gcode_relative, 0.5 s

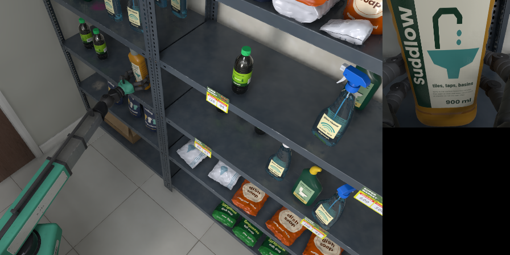R 909 -475 99, 71 -70 4, -70 -71 0, 78, tips 18 -49 146, 18 45 146, -18 46 146, -18 -50 146. Camera -386 -660 1275, 61 -4 -79, -6 -100 1

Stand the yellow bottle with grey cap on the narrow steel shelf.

G91 G1 X10.4 Y-10.3 Z-15.2 A2.7 B2.7 C0.0 S63.7
